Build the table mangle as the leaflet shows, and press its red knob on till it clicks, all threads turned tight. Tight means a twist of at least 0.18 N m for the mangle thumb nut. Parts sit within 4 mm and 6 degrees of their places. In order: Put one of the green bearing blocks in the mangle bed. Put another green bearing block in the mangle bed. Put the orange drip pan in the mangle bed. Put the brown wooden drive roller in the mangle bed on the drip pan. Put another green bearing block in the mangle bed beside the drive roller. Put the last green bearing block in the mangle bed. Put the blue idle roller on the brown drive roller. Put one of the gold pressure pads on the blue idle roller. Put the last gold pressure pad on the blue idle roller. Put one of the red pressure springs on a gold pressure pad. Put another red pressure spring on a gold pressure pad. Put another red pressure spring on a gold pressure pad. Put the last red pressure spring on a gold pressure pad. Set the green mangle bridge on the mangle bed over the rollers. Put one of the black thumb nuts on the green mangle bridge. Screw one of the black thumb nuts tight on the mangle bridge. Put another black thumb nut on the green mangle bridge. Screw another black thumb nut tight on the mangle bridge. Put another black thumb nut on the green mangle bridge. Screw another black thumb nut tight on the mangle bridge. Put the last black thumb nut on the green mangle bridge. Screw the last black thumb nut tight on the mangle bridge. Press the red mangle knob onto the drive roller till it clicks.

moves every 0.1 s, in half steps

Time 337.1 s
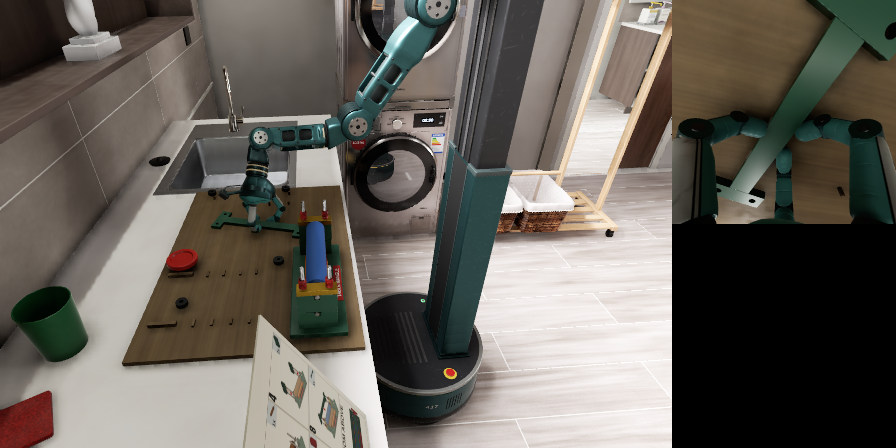C534 R443663500500600500522500598031t500471636i519511634m482510636e511596528

Ri485491489m519489485
Ri487492491m517490486
R498502496i489493492m515491487
hold
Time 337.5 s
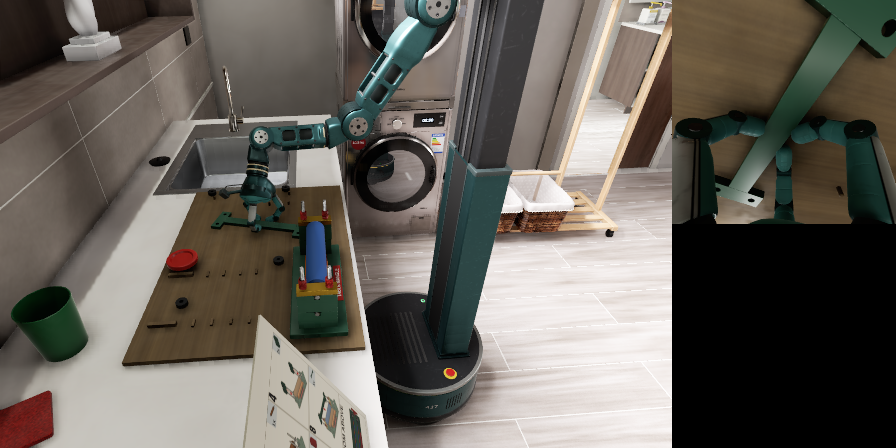C534 R443663500500600500522500598028t500469637i516509633m485509635e511596528

Rt500520489i490493492m514490487
R498498496i490493493m514490488
R499482497i490493493m514490488
R497462498501498503500i491492493m513489488
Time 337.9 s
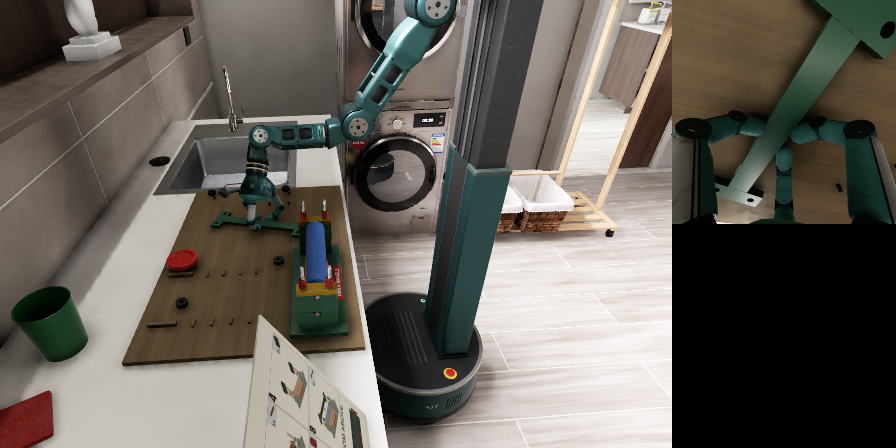C534 R443660500500600500522500598027t500469637i515509634m485508635e511597528

R484444495505484510500t500521488i491492492m513489488
R473436491511470521500i491492492m512489488
R458432481517456534500i491492492m512489488
R449438476522444541500i492491492m512488488
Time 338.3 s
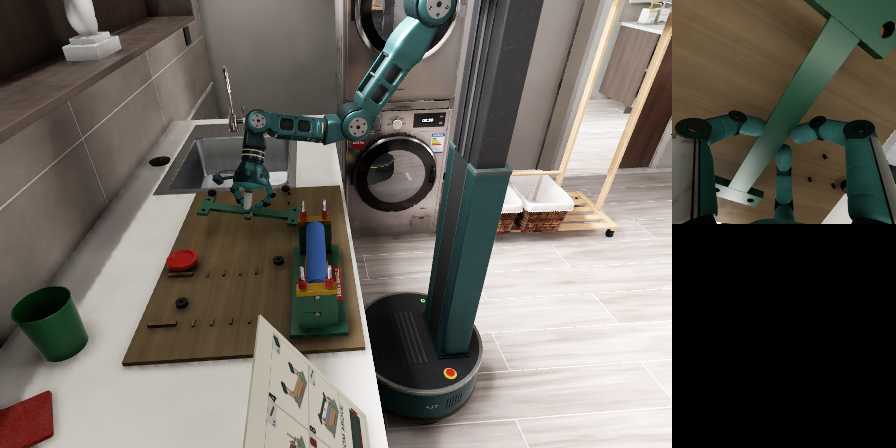C534 R435647497480598507497492600027t500469637i515509634m485509635e510596526

R445440467525438543500i492491492m512488488
R449442460525436543500t500521487i492491492m512488488
R455438451525434543500i492491492m511488488
R461436444525434543500i493491493m511488489
